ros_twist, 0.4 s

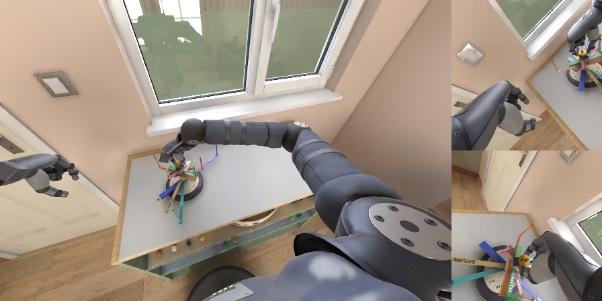R 542 -29 162, 0 0 -100, 84 55 0, 10, tips 15 30 124, 16 66 125, 6 44 67, -10 40 59, -21 40 54. L 501 252 270, 2 -1 -100, -94 33 -2, 20, tips 15 -22 125, 15 -72 126, 6 -43 74, -10 -40 66, -21 -39 60. Base. Head -26 46. Camera 123 -35 624, 63 -30 -72, -43 -90 0

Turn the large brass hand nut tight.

right_twist: {linear: {x: 0.002, y: 0.000, z: 0.003}, angular: {x: 0.00, y: 0.01, z: -1.43}}
right_gripper: {position: 0.000}
right_thumb: {thumb_x: -0.003, thumb_y: -0.026, thumb_z: 0.007}
right_index: {index_x: -0.003, index_y: 0.023, index_z: 0.006}
right_middle: {middle_x: 0.000, middle_y: 0.000, middle_z: 0.000}
right_ring: {ring_x: 0.000, ring_y: -0.001, ring_z: 0.000}
right_little: {little_x: 0.000, little_y: 0.000, little_z: 0.000}
left_twist: {linear: {x: 0.000, y: 0.000, z: 0.000}, angular: {x: 0.00, y: 0.00, z: 0.00}}
left_gripper: {position: 0.020}
left_thumb: {thumb_x: 0.000, thumb_y: 0.000, thumb_z: 0.000}
left_index: {index_x: 0.000, index_y: 0.000, index_z: 0.000}
left_middle: {middle_x: 0.000, middle_y: 0.000, middle_z: 0.000}
left_ring: {ring_x: 0.000, ring_y: 0.000, ring_z: 0.000}
left_little: {little_x: 0.000, little_y: 0.000, little_z: 0.000}
cmd_vel: {linear: {x: 0.000, y: 0.000}, angular: {z: 0.000}}
head: {pan: 0.00, tilt: 0.00}
